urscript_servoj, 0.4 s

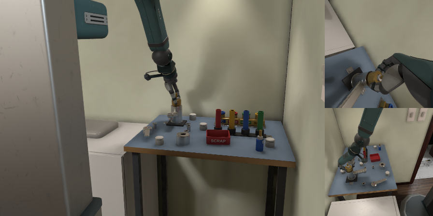R joints 15 76 77 -13 -25, 692 -165 960, 3 -27 -96, 100 9 0, 32, tips 15 23 124, 21 69 125, 4 70 125. Torso joints 937. Base. Camera -522 -373 1231, 95 21 -24, 21 -98 -3
servoj([0.2547, 1.3312, 1.3459, -0.2355, -0.4434])
rq_move(170)
set_thumb([0.015, 0.023, 0.124])
set_index([0.021, 0.069, 0.125])
set_middle([0.004, 0.070, 0.125])
set_torso([0.937])
set_base([0.000, 0.000, 0.0000])

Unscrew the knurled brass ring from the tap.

servoj([0.2443, 1.3332, 1.3907, -0.3424, -0.6478])
rq_move(210)
set_thumb([0.017, 0.052, 0.114])
set_index([0.020, 0.049, 0.118])
set_middle([0.005, 0.060, 0.121])
set_base([0.000, 0.000, 0.0001])
